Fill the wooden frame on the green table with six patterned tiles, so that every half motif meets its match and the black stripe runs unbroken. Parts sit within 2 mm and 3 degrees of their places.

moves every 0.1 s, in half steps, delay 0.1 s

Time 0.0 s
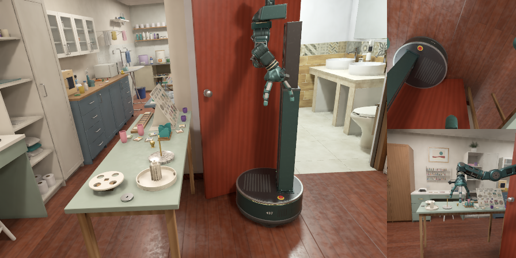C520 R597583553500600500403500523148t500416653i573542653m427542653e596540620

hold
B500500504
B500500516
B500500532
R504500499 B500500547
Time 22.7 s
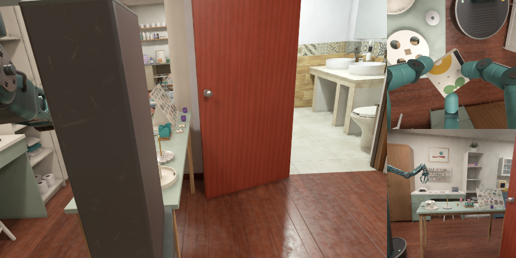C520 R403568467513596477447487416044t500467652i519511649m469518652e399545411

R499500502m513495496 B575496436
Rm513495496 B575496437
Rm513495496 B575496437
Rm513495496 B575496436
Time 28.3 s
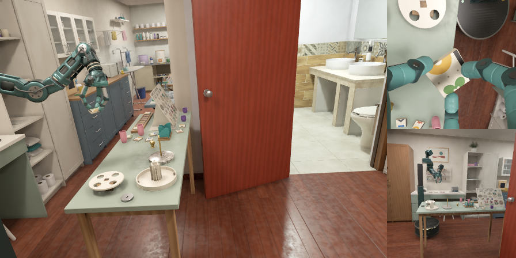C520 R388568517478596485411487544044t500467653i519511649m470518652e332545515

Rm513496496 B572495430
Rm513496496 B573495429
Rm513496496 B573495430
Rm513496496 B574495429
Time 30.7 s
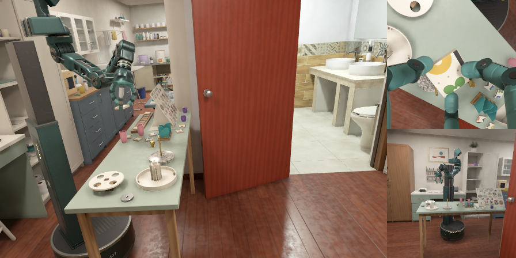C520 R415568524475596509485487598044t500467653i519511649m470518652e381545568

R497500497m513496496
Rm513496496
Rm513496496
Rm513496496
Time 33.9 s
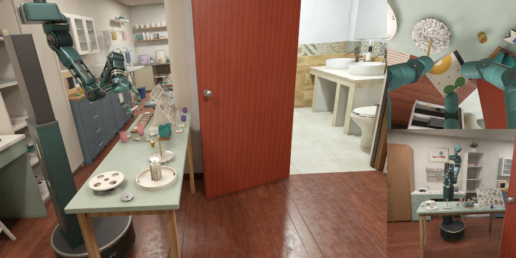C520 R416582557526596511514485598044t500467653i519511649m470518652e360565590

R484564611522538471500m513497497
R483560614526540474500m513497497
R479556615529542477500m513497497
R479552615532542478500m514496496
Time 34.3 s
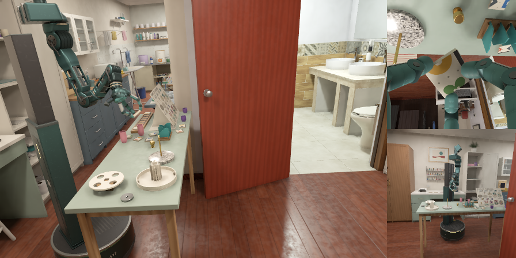C520 R413596582550586514536465587044t500467653i519511649m469518652e341576605

R477550616534542483500m514496496
R476546619536544487500m514496496
R476542619535546491500m513497496
R477538620537546495500m513497496
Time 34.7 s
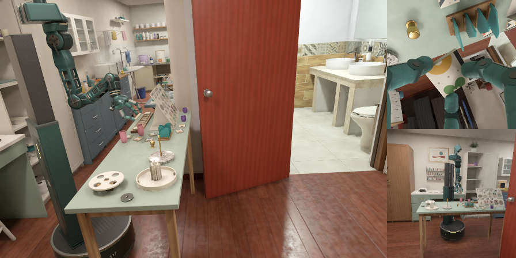C520 R408606608564575515554441560044t500467653i519511649m469518652e322580612

R478536622537546500500m513497496
R478534622537548506500m513497497
R478532622537548510500m513497497
R479532624537548515500m513497497
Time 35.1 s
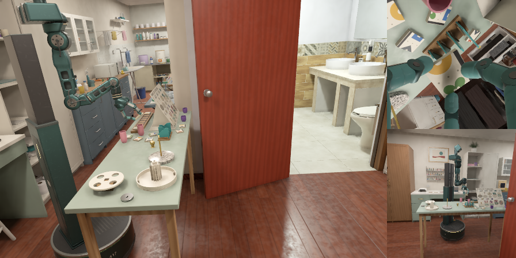C520 R403613634568572510570431520044t500467653i519511649m470518652e316580612

R480532628534550518500m514497496
R482532627533550521500m514496496
R482532627532552524500m514497496
R482532627532554524500m514497496
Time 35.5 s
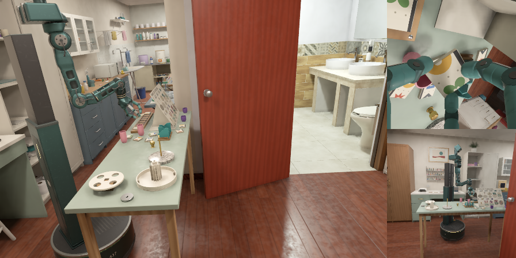C520 R398621660561579503578441476044t500467653i519511649m469518652e322580616

R482532627532554524500m514497496
R482534627531556526500m513497497
R483536624531558526500m513497497
R484536622530558524500m513497497
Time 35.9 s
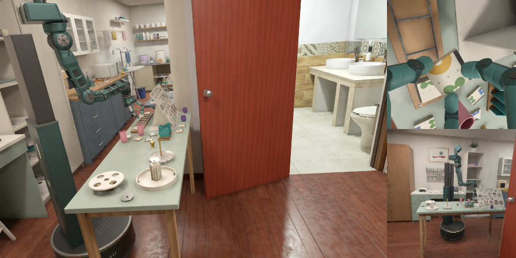C520 R392629687545589498567464435044t500467653i519511649m469518652e331578627

R489534596526546520500m514497496
R495530565518530512500m514497496
R499524533511516506500m514497496
R503516512m514497496
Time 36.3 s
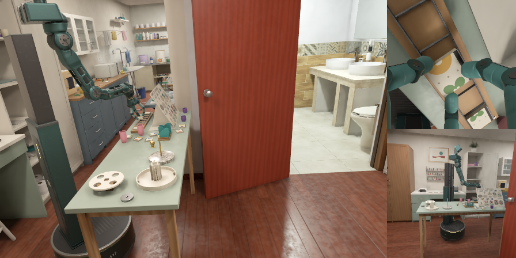C520 R389637705533594499547483414044t500467653i519511649m469518652e337574637

R503508501m514497496
R504502500m514497496
R503500501m514497496
Rm514497496
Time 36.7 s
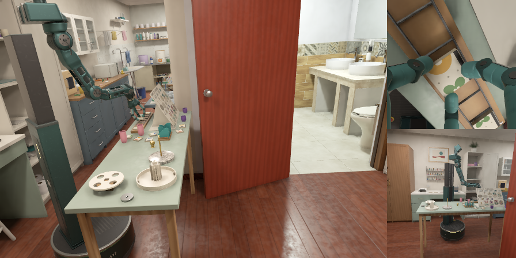C520 R389639705533594501547484413044t500467653i519511649m469518652e337574638

Rm514497496
Rm514497496
Rm514497496
R503502503500502500500m514497496
R506506504m514497496
R508512503499502503500m514497496
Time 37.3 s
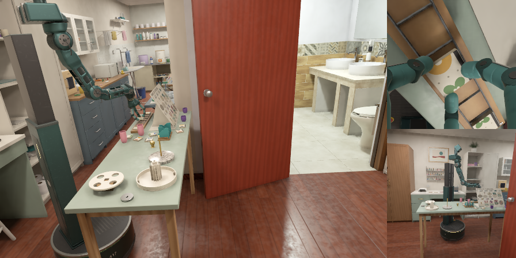C520 R390639705533594501546484413044t500467653i519511649m469518652e338574639

R508514503m514497496
R505512502m514497496
R500512500t500506498m509498498
R500510500t500501500m502500500
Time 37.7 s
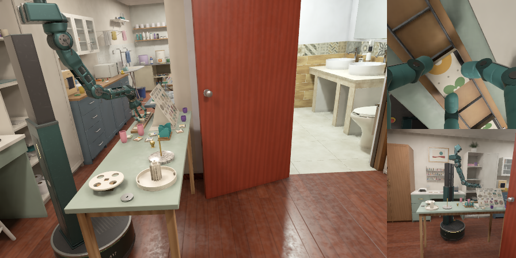C520 R391642706532595500545484412044t500467653i519511649m469518652e339573640

R500506500t500499500i501500500m499500500
Rt500499500i502501500m499501500
Rt500498499i503501500m499501499
R500500500t500498500i503502501m498501500
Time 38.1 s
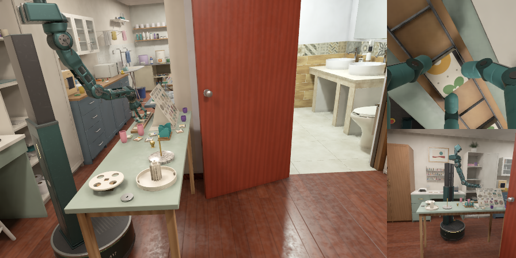C520 R391643706532595500545485412046t500465653i519511649m468519653e340572641

Rt500493500i510506502m494503500
Ri513508502
Ri512507502m497502500
Ri508505502
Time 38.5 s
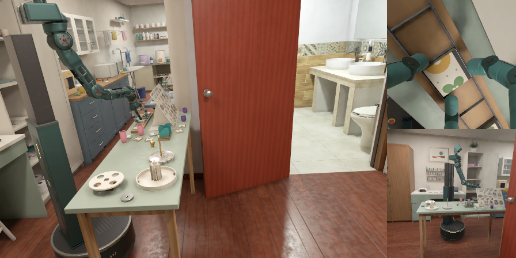C520 R391643706532595500545485412060t500459653i527516651m464521652e340572641

Ri505503501
R499494498
R501474493501502502500
R501458478504506505500
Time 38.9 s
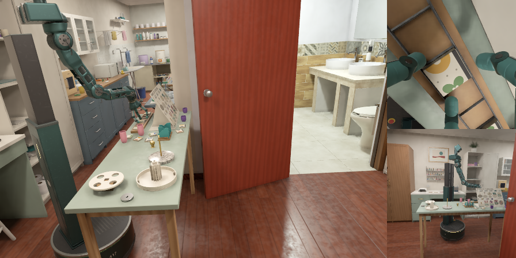C520 R391643706532595500545485412068t500458653i536521652m463522652e340573640

R504454444507512510500
R506458411511518515500
R508460390513524516500
R508464379515528515500
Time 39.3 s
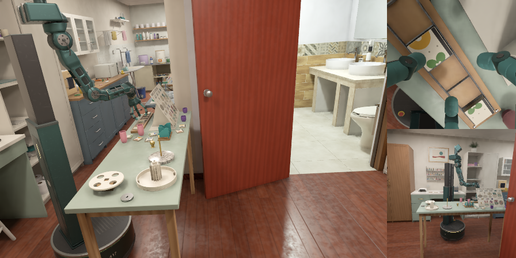C520 R392634695526597503539492408068t500458653i536521652m463522652e336576631

R509466377516528513500
R511468378513528510500
R516470378512530508500
R527474380509530511500
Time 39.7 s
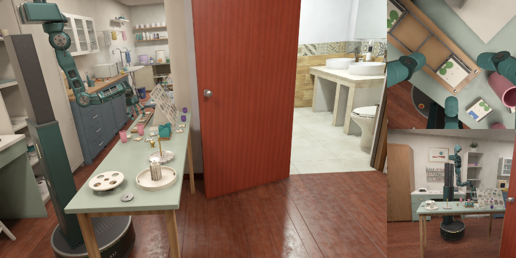C520 R393626669518598510520507402068t500458653i536521652m463522652e328579618

R548480388501528519500
R568492404495524528500
R584514432484518535500
R589530458477514538500
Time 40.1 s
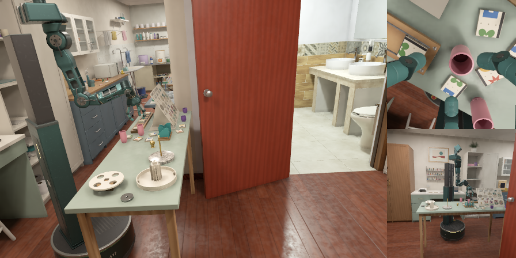C520 R402622645507599511498511401068t500458653i536521652m463522652e334579615

R571544479475508534500
R546554491478504529500
R521550498483502520500
R506538500488500512500
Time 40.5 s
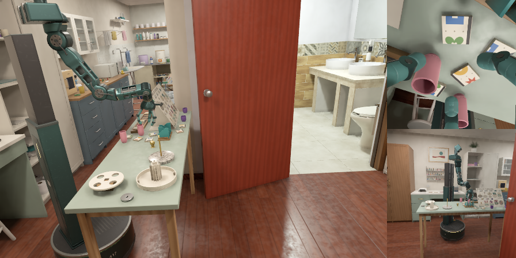C520 R417631639480598495491493401068t500458653i537521652m463522652e360568617

R500522500493500505500
R500508500
hold
hold
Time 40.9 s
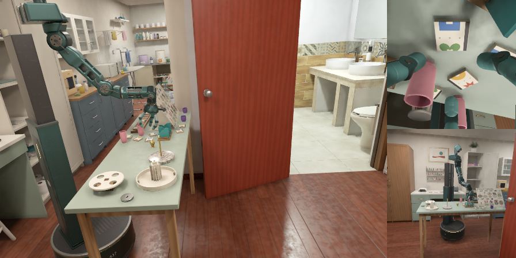C520 R417636638474596489491486401068t500458653i537521652m463522652e366564619

R497514499
R493530499
R492540497
R494542496498502501500
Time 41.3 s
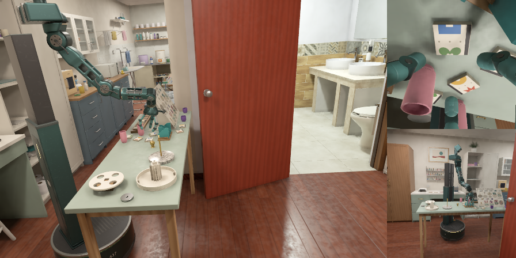C520 R416640638475596489491487401068t500458653i537521652m463522652e366565619

R497540499
R500532500t500503500i498499500m502499500
R500522500t500509500i493496500m507496500
R500512500t500512500i490494500m510494500
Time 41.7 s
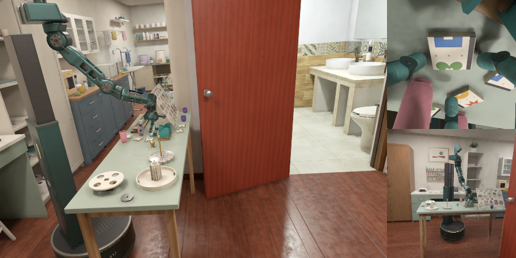C520 R416648638474596489490486402067t500459653i536521652m463521652e369562620

R498506501t500502500i498499500m502499500
Rt500504499i495497499m505497499
Rt500507497i491495497m507496497
Rt500509498i489494497m510494497
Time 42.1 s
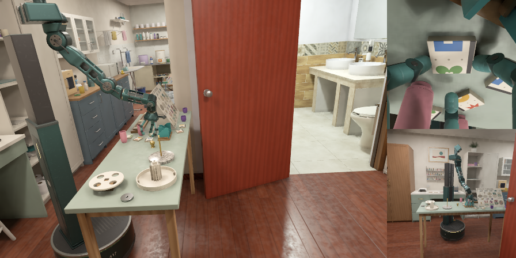C520 R416649638475596489490486401054t500465652i531518652m470517652e371561620

Rt500510498i488493497m509495498
Rm505497499
R497500499
R499484498500500500500
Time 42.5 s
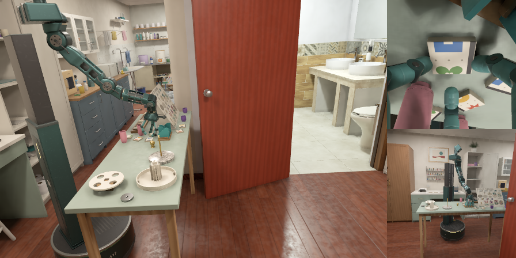C520 R416649638475596489490486401045t500466652i530517652m480512649e370561620

R500464494501500497500
R501446478503502492500
R500434459505506487500
R490424461508498479500
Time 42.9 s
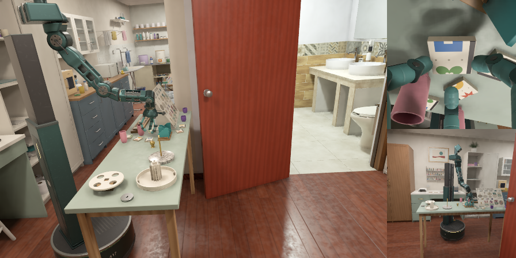C520 R417640635479597491488488401045t500466653i530518652m480512649e364566618

R478416473511484474500
R459418496512468471500
R438432528511450469500
R427454564506436474500
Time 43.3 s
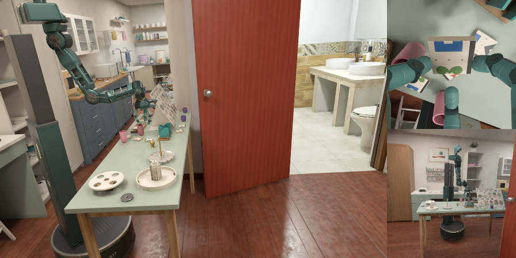C520 R411623631500600498502498400045t500466653i530518652m480512649e348574614

R429480589499432483500
R443504602491436495500
R459526609483440507500
R472542608476444515500
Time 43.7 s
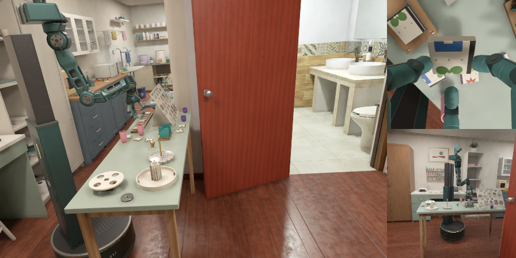C520 R397620650511599498548493413045t500466653i530518652m480512649e337578618

R475554600473448518500
R476558586474454520500
R479556568475462517500
R484548548479470513500
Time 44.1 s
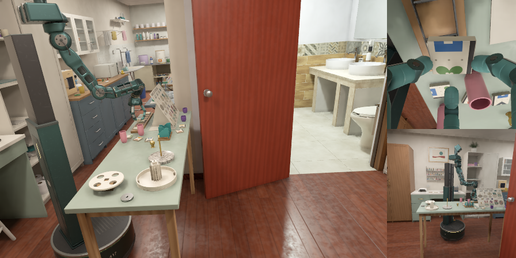C520 R392632670501598479578486439045t500466653i530518652m480512649e348572632

R489542524491482508500
R496534506498494505500
R499518498
hold
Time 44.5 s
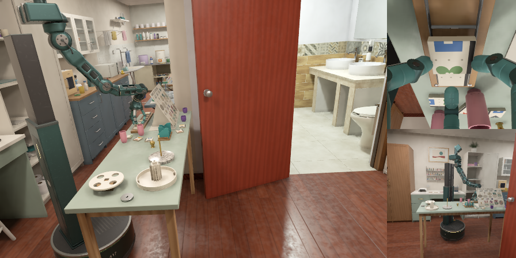C520 R390640675499596472585486449045t500466653i530518652m480512649e355566642

hold
R498500501
hold
hold
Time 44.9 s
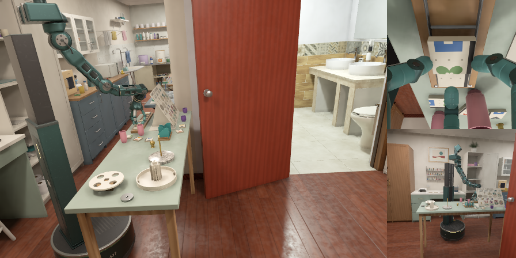C520 R390641675499596472585486449045t500466653i530518652m480512649e355566642

R502502499502500499500
R502506499506500498500
R502510499506500498500
R499512498t500508498i489494497
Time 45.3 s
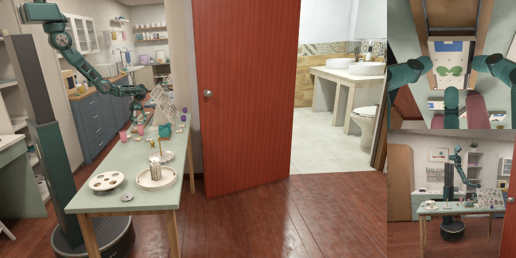C520 R390641675500597475584487448045t500466653i530518652m480512649e355566642

R499512498t500504499i495497499
R500508500t500499500i501500500
R501504502m499501500
Rt500498500i501501500m498501500
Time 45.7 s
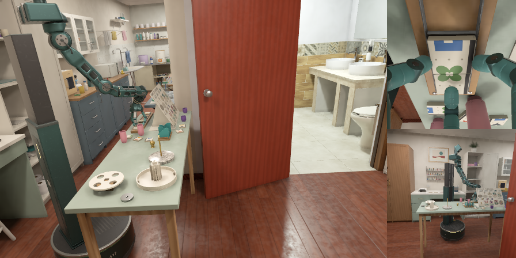C520 R390644674500597475584487448046t500465653i532518653m480512649e355566641

Rt500498500i502501500m497502500
Rt500496500i503502500m496502501
Rt500493500i506504500m488507502
Rt500495500i504502500m488507503
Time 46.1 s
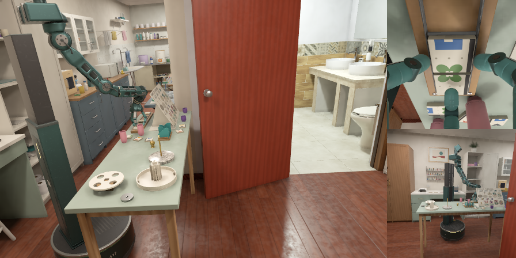C520 R390644675500597475585487448053t500462653i534520653m477513650e355566642

Rm489506502
hold
hold
R497486499502498499500
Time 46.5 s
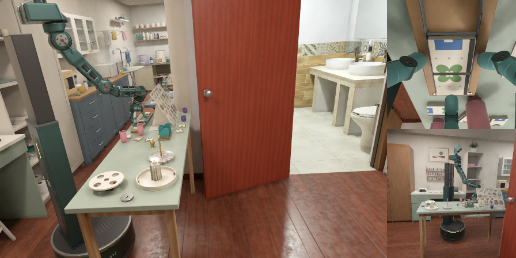C520 R390644675500597475585487448067t500458653i537521653m465520652e355566642

R495470498503494497500m499501501
R483470496506476489500
R466480493513454479500m499501500
R458494483517438473500
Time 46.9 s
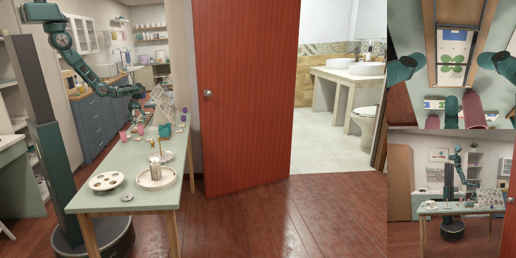C520 R388639674509598480590484459068t500458653i537521653m464521653e350569639

R460502478517428469500
R468506475514424470500
R475508472509422475500
R483506470505420481500
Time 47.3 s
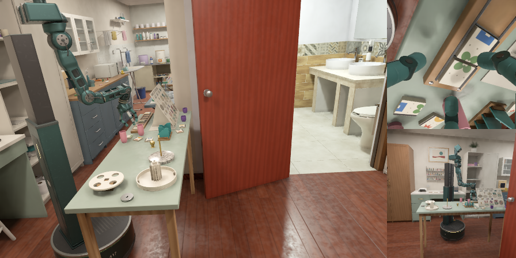C520 R381639670534594503594465507068t500458653i537521653m463521652e331578626

R487506469500418485500
R488504466495418489500
R490502465491418493500
R495498467488418497500
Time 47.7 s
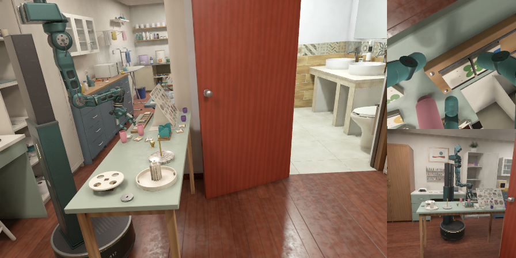C520 R378640663535590525569457558068t500458653i537521653m463521652e321580616

R498496468485418500500
R501494467483418505500
R504490464478418509500
R506486458476422515500
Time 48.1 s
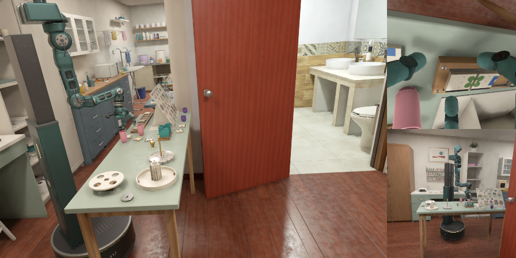C520 R377639656516594531522466592068t500458653i537521653m463521652e319580614

R506486454474424522500
R508488447477432527500
R507494440478442529500
R509498444480456526500
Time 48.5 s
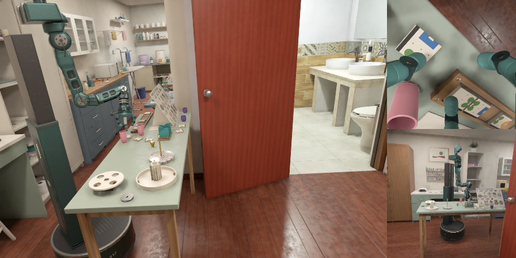C520 R378636645487598515475482595068t500458653i537521653m463521652e325580618

R507500456487470521500
R504502472492482512500
hold
R499500498
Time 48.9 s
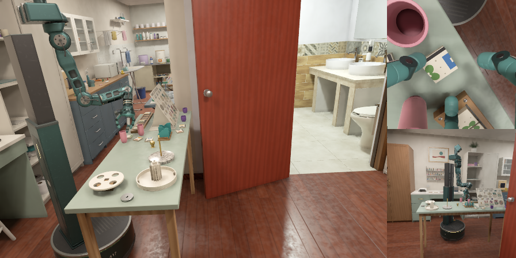C520 R379636636472596502459486590068t500458653i537521653m463521652e329579620

hold
hold
R499510503
R500524504
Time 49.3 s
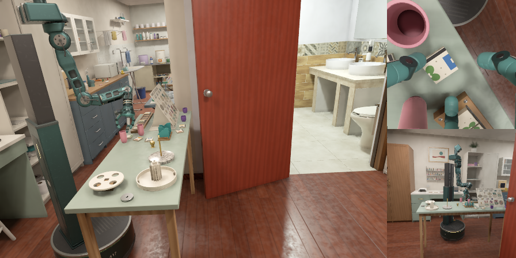C520 R379636636473596502459486590068t500458653i537521653m463521652e329579619

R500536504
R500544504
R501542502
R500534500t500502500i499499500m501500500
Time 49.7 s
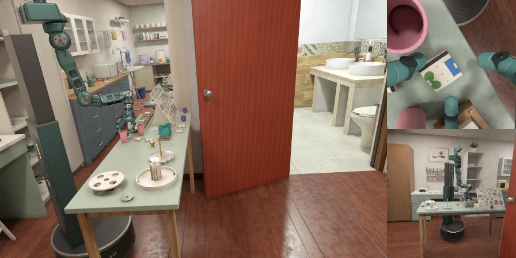C520 R379645637472596502459486590068t500458653i537521653m463521652e330579620

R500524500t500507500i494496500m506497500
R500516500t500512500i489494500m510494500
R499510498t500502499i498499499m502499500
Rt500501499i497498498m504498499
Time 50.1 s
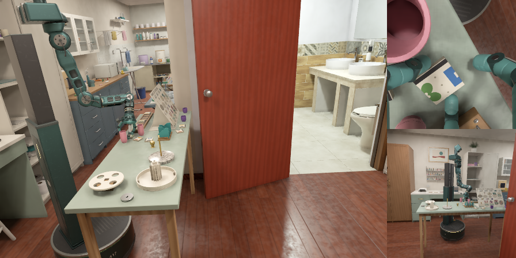C520 R379649637473596502458486590055t500466653i530518653m467519652e331579620

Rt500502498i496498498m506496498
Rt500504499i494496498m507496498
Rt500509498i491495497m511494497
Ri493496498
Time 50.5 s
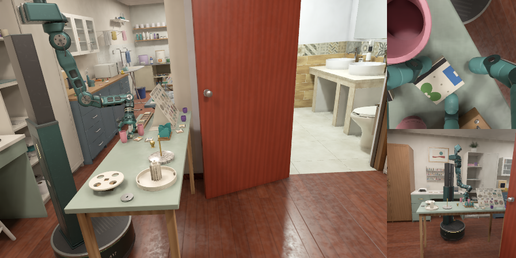C520 R379649637473596502459486590051t500465651i526515651m469518651e331579620

Ri495497499m510494498
R497486503501498502500m511494498
R494464507501496502500
R488446529500482500500
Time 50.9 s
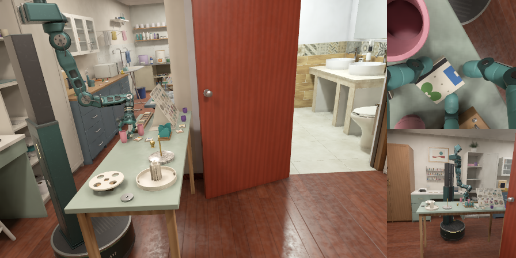C520 R379647637473596502458486590045t500466652i520512649m469518652e330579620

R478440555501460497500
R484446581503438492500
R498456597504420490500
R517472606505412491500
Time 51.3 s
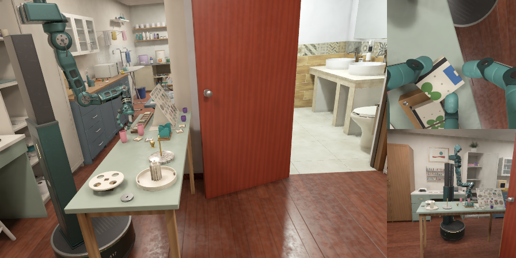C520 R376635650478597494429488569045t500466652i520512649m469518652e327579621

R533488608505410496500
R542500608502410499500
R547508606498408501500
R543514597494414502500
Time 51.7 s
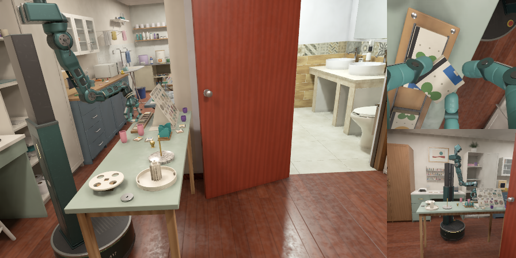C520 R383633673488598483401489509045t500466652i520512649m469518652e331577631

R538520584492426501500
R527530558494448500500
R514536527498474501500
R505528507501492502500
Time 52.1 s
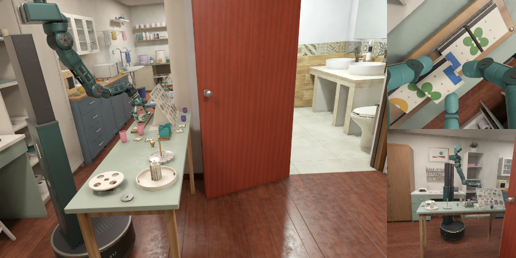C520 R390638689497596473408487463045t500466652i520512649m469518652e338572643

R502512499
R502502499502500499500
hold
hold
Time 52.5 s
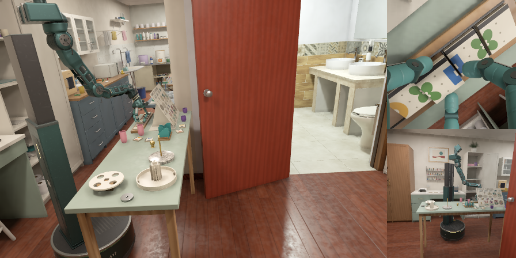C520 R391641689497596473409487461045t500466652i520512649m469518652e339571644

hold
R503504501499500503500
R503508501
R501512502m509494497
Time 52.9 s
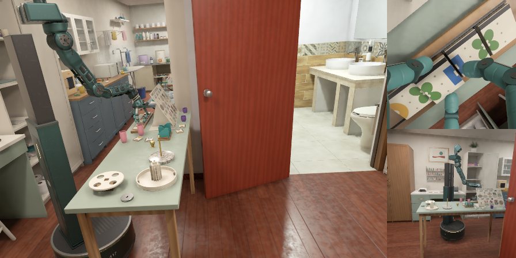C520 R391641689496596473409486461045t500466652i520512649m469518652e339571645

R500512500t500503499m504497499
R500508500t500499500m499500500
R500504500i501501500
Rt500498500i502501500m499501500
